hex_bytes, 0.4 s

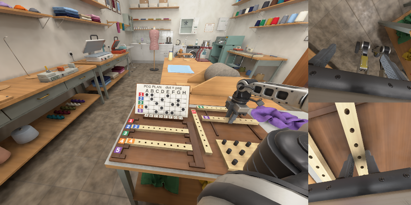R 431 403 443, 0 100 0, -11 0 -99, 28. L -357 255 14, 0 100 0, 81 0 59, 110. Base. Head -36 33. Camera 438, 0 55 84, 100 0 0

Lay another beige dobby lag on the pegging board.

74886D657800800800FFF800800800800800800000800800800800800
